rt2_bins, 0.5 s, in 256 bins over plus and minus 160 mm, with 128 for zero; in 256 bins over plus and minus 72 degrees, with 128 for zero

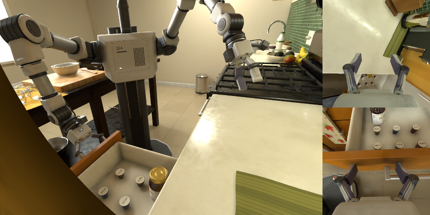R 563 -247 82, 54 54 -64, 71 -71 0, 96. L 744 271 336, 59 -2 -81, 78 -24 58, 76. Camera 1143 -159 514, -86 27 -43, 33 94 -6

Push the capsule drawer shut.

0 186 186 128 128 128 128 0 128 129 128 128 128 128 52
